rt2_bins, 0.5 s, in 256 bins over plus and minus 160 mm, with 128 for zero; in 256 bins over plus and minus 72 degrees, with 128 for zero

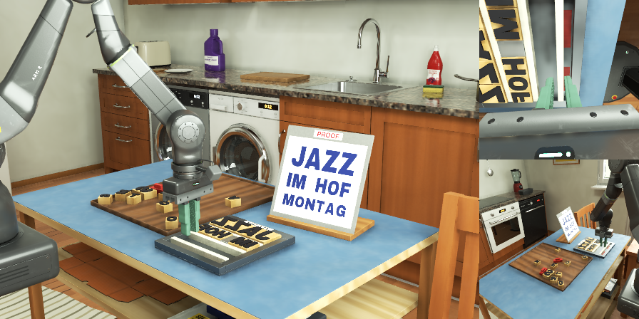R 405 -281 60, 1 0 -100, -100 -7 -1, 16. Base. Camera -381 -1232 530, 68 69 -25, 71 -71 -1

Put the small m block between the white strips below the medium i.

0 146 201 134 128 128 173 160 128 128 128
